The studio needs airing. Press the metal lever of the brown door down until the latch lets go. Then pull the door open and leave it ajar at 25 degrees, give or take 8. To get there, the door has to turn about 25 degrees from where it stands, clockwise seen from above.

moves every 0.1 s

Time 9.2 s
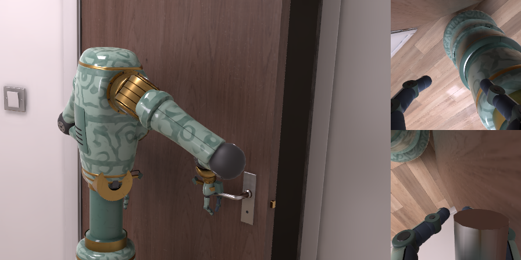C514 R517666683517597518564475573009t500489597i500510597e521608616 L449677719500600500545500410042t500527597i500473597e403625761

R485494489504503505500
R490496493503502504500
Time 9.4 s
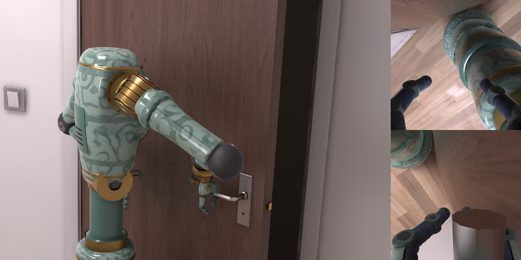C514 R514665681514597521566475571009t500489597i500509597e519608613 L449677719500600500545500410042t500527597i500473597e403625761

R495498496
Ri500501500
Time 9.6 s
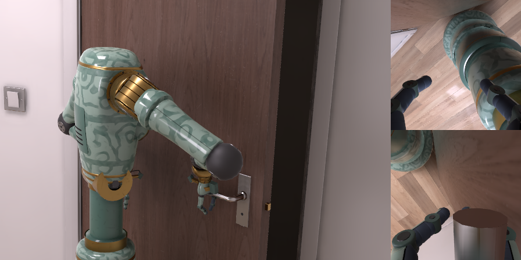C514 R514665681513597522567475570009t500489597i500509597e519607612 L449677719500600500545500410042t500527597i500473597e403625761

hold
hold
R499499500t500489500i500513500
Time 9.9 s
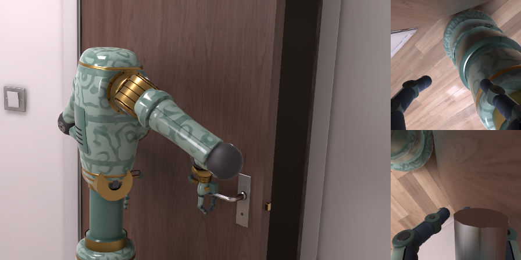C514 R514664681513597521567476570011t500489597i500511597e519607612 L449677719500600500545500410042t500527597i500473597e403625761

R498498500501500501500t500480500i500525499
R498497500502500503500i500527498
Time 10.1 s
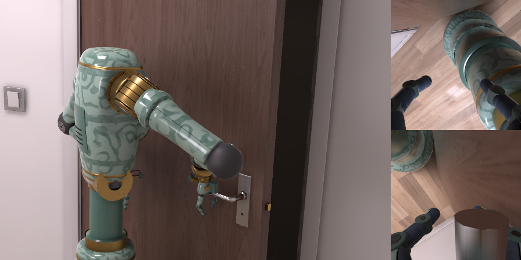C514 R513664681512597522567476570037t500476597i500524597e519607611 L449677719500600500545500410042t500527597i500473597e403625761

R498496500503500503500i500522496
R499493499i500514496
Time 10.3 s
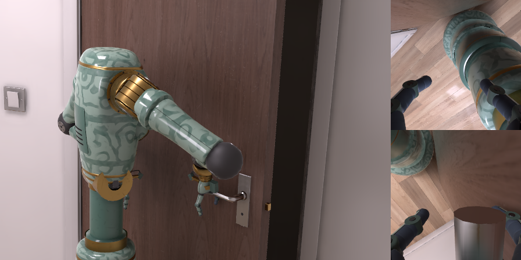C514 R513663681510596524568475569056t500470597i500537595e519606611 L449677719500600500545500410042t500527597i500473597e403625761

R500490498500500500500i500507498e503492499
R502486496501500501500i500495502
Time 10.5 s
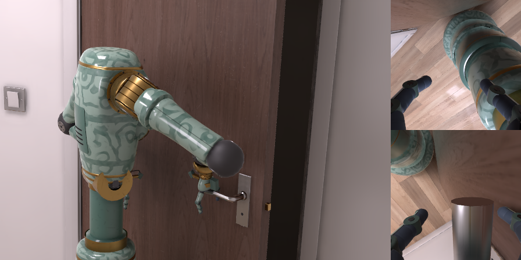C514 R513661681510597524568476569061t500469597i500541594e519605610 L449677719500600500545500410042t500527597i500473597e403625761

R505483493503500503500i500490503
R508479488504500505500
